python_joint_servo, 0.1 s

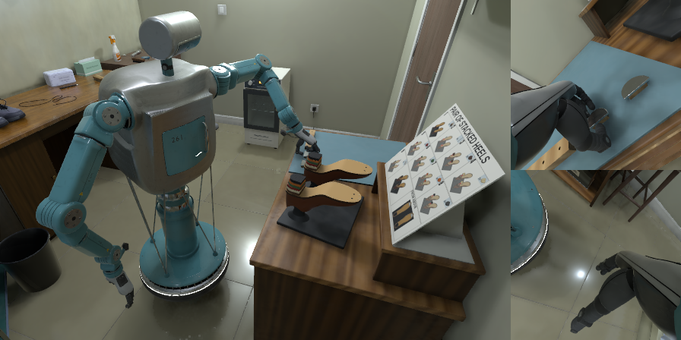R joints 31 50 -117 77 -15 -32 113, 108 -384 426, -49 -14 -86, 86 4 -50, 96, tips 15 -12 123, 21 106 124, 4 106 125. L joints 87 98 -114 116 23 -36 82, 399 507 751, 3 1 -100, -92 -38 -3, 20, tips 17 -22 106, 17 -71 108, 6 -43 74. Torso joints 221. Base. Camera 959 -607 1476, -52 66 -55, 78 62 1
right.servo_j([0.534, 0.879, -2.034, 1.339, -0.255, -0.551, 1.976])
right.gripper.move(0.096)
right.move_thumb(0.015, -0.012, 0.123)
right.move_index(0.021, 0.106, 0.124)
right.move_middle(0.004, 0.106, 0.125)
left.servo_j([1.511, 1.706, -1.985, 2.028, 0.402, -0.634, 1.435])
left.gripper.move(0.020)
left.move_thumb(0.017, -0.022, 0.106)
left.move_index(0.017, -0.071, 0.108)
left.move_middle(0.006, -0.043, 0.074)
torso.move(0.221)
base.move(0.000, 0.000, 0.000)

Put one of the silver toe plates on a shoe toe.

left.gripper.move(0.013)
left.move_thumb(0.018, -0.027, 0.106)
left.move_index(0.018, -0.067, 0.108)
